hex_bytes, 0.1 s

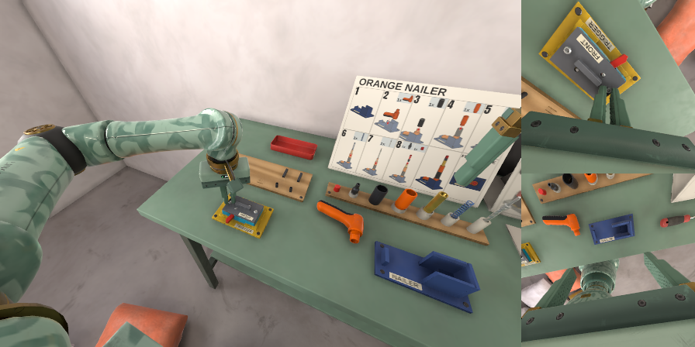R 321 169 154, 0 100 -1, 92 -1 -40, 110. L -84 403 328, -1 100 0, -98 -1 -18, 8. Base. Head 24 43. Camera 449, 0 69 73, 100 0 0

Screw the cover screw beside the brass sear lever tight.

8008008008008008000008027F57FA7FD7F8A4AFFF800800800800800
